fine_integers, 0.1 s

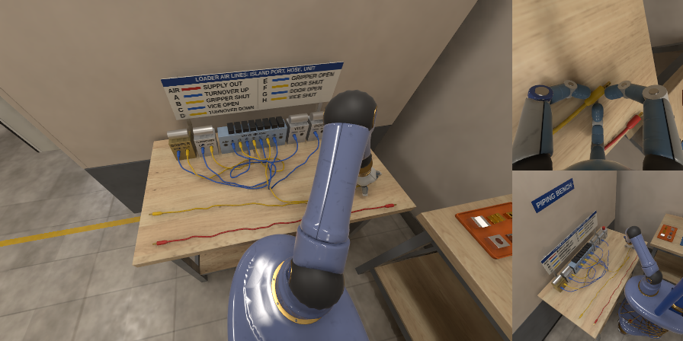R 376 -431 9, 3 -53 -85, -84 -48 27, 24, tips 0 -20 133, 17 10 132, -17 10 132. Base. Head -12 52. Camera 14 135 711, 60 -13 -79, -21 -98 0
37634,-43063,907,23224,-12457,3910,2395,0,-2006,13266,1708,991,13218,-1743,1003,13248,0,0,0,-2092,9069

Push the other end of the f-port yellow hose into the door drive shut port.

37651,-42996,907,23225,-12432,3969,2358,0,-2034,13291,1662,1001,13228,-1782,980,13261,-3,1,-1,-2093,9060
